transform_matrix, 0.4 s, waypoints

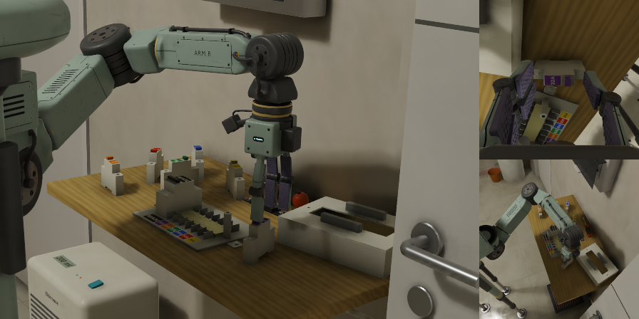R 517 -312 95, 0 0 -100, -100 -3 0, 59. Base. Camera -564 -897 543, 82 49 -29, 52 -85 3
matrix: 0.027 -1.000 -0.002 0.517 -1.000 -0.027 0.001 -0.312 -0.001 0.002 -1.000 0.095; gripper: 0.059
base: 0.000 0.000 0.000

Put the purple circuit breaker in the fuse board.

matrix: 0.025 -1.000 -0.002 0.518 -1.000 -0.025 -0.001 -0.312 0.001 0.002 -1.000 0.062; gripper: 0.058
